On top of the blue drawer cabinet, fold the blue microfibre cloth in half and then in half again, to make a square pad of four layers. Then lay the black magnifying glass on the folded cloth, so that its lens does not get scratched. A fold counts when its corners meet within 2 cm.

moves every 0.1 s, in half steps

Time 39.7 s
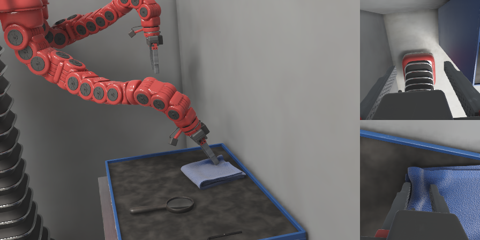C517 R518649612546588515532500405032e441585622 L467586712500600500521500402080e427524739

R494496511
R494494511
R491484506500500500500
R487472501
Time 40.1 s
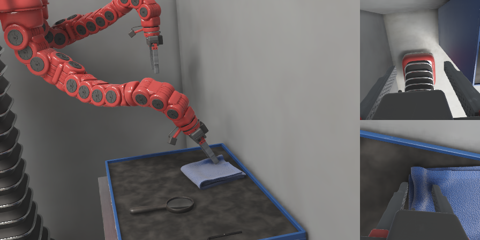C517 R518648613547587515532500405040e439587622 L467586711500600500521500402080e427524739

R484460496
R482452493501500501503
R485446490500500500500
R485452493
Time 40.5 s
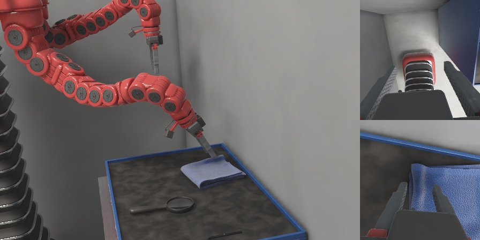C517 R515642612546587515531500405043e437585620 L467586712500600500521500402080e427524739

R490466496
hold
hold
hold
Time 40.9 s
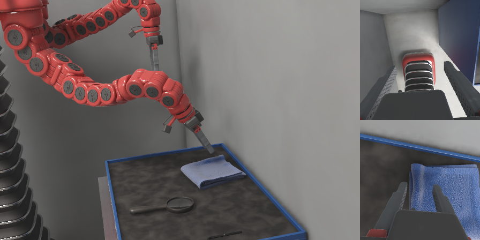C517 R514638611546587515531500405043e436584619 L467586712500600500521500402080e427524739

hold
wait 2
R489490486500502500500
R479482470501504499503
R463472444501508499500
